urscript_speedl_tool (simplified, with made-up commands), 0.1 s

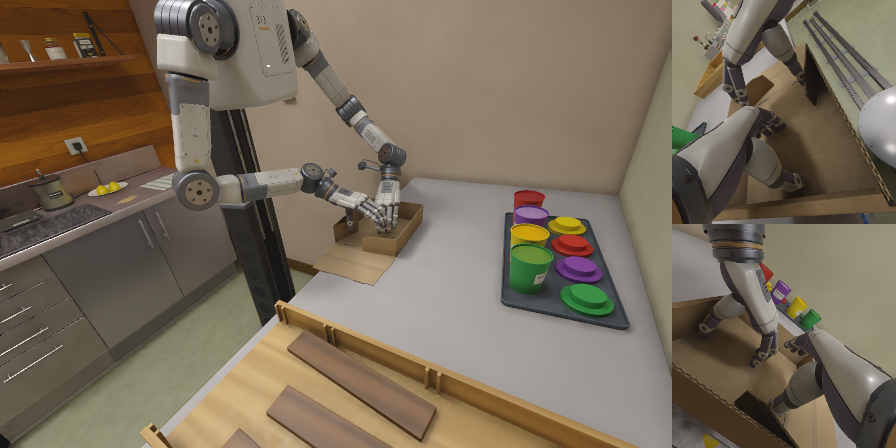R 38 455 818, 30 94 -13, 87 -33 -37, 96, tips 15 -11 123, 21 105 124, 4 106 125, -13 107 121, -28 104 102. L 98 496 885, 0 100 -1, 35 1 94, 82, tips 17 3 124, 21 -94 126, 5 -94 124, -13 -94 121, -27 -94 107. Base. Camera 512, -6 48 88, 99 13 0

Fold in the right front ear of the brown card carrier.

right: speedl(in_tool([-0.144, 0.108, -0.016, -0.35, -0.06, 0.15]), a=5)
right: rq_move(0)
right: set_thumb([0.000, 0.000, 0.000])
right: set_index([0.000, 0.000, 0.000])
right: set_middle([0.000, 0.000, 0.000])
right: set_ring([0.000, 0.000, 0.000])
right: set_little([0.000, 0.000, 0.000])
left: speedl(in_tool([0.000, 0.000, 0.000, 0.00, 0.00, 0.00]), a=5)
left: rq_move(77)
left: set_thumb([0.000, 0.000, 0.000])
left: set_index([0.000, 0.000, 0.000])
left: set_middle([0.000, 0.000, 0.000])
left: set_ring([0.000, 0.000, 0.000])
left: set_little([0.000, 0.000, 0.000])
set_base([0.000, 0.000, 0.00])
